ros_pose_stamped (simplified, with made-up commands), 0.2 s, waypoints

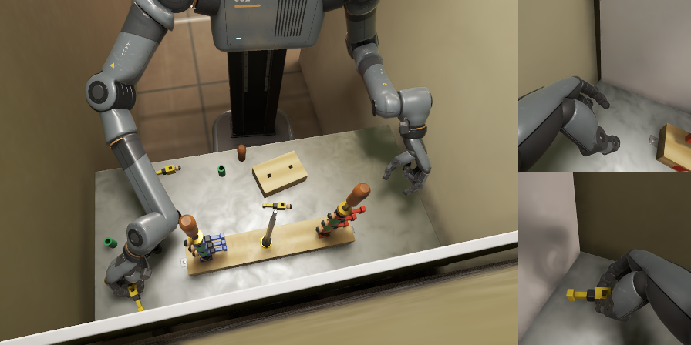R 682 -410 35, 45 12 -88, 7 -99 -9, 5, tips 15 30 123, 25 59 124, 6 44 70, -13 40 62. L 482 337 151, 38 -43 -82, -63 -77 12, 32, tips 17 -13 123, 27 -80 125, 6 -44 75, -13 -40 66. Camera 770 -117 949, -40 8 -91, 10 99 4
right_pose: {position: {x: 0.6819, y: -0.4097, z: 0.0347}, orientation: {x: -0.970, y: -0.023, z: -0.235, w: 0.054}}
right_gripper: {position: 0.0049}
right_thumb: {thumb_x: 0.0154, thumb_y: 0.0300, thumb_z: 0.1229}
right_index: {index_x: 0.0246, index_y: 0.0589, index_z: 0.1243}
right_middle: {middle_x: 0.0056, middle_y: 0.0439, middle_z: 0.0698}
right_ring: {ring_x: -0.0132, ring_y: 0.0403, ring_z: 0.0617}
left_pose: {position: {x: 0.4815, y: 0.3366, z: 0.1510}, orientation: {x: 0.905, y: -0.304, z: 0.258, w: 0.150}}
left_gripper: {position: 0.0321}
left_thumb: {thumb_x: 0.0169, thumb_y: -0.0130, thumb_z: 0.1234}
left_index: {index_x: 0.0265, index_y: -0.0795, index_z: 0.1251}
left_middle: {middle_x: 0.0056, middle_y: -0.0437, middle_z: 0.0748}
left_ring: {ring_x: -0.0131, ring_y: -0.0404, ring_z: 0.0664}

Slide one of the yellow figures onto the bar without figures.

right_pose: {position: {x: 0.6730, y: -0.4024, z: 0.0516}, orientation: {x: -0.968, y: -0.053, z: -0.237, w: 0.062}}
right_gripper: {position: 0.0000}
right_thumb: {thumb_x: 0.0184, thumb_y: 0.0438, thumb_z: 0.1190}
right_index: {index_x: 0.0237, index_y: 0.0454, index_z: 0.1190}
right_middle: {middle_x: 0.0056, middle_y: 0.0439, middle_z: 0.0668}
right_ring: {ring_x: -0.0132, ring_y: 0.0403, ring_z: 0.0587}
left_pose: {position: {x: 0.4813, y: 0.3366, z: 0.1511}, orientation: {x: 0.905, y: -0.304, z: 0.258, w: 0.150}}
left_gripper: {position: 0.0320}
left_thumb: {thumb_x: 0.0171, thumb_y: -0.0128, thumb_z: 0.1234}
left_index: {index_x: 0.0262, index_y: -0.0796, index_z: 0.1251}
left_middle: {middle_x: 0.0056, middle_y: -0.0438, middle_z: 0.0749}
left_ring: {ring_x: -0.0133, ring_y: -0.0403, ring_z: 0.0659}
